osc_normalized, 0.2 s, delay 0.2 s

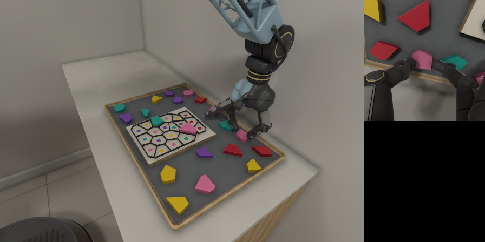R 910 -120 43, 0 0 -100, -32 95 0, 30, tips 0 -28 176, 30 125 157, 0 25 178, -30 125 157. Camera 509 -448 444, 37 70 -62, 89 -45 2

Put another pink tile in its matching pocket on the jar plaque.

[0.000, -0.001, -0.003, 0.000, 0.000, 0.000, 0.77, 0.000, 0.015, 0.000, 0.000, 0.000, 0.000, 0.000, 0.002, 0.000, 0.000, 0.000, 0.000]
